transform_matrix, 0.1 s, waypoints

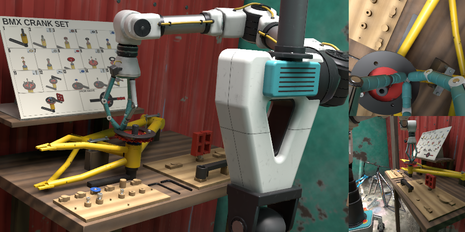R 573 -3 156, -1 0 -100, 100 8 -1, 5, tips 0 -7 199, 7 4 199, -9 5 199. Base. Camera -675 800 531, 76 -61 -22, -60 -79 11
matrix: -0.076 0.997 -0.005 0.573 0.997 0.076 0.000 -0.003 0.000 -0.005 -1.000 0.156; gripper: 0.005; thumb: 0.000 -0.007 0.199; index: 0.007 0.004 0.199; middle: -0.009 0.005 0.199
base: 0.000 0.000 0.000

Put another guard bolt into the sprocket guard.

matrix: 0.761 0.649 0.000 0.574 0.649 -0.761 -0.002 -0.002 -0.002 0.001 -1.000 0.156; gripper: 0.000; thumb: 0.000 -0.002 0.198; index: 0.000 0.000 0.197; middle: -0.003 0.002 0.196
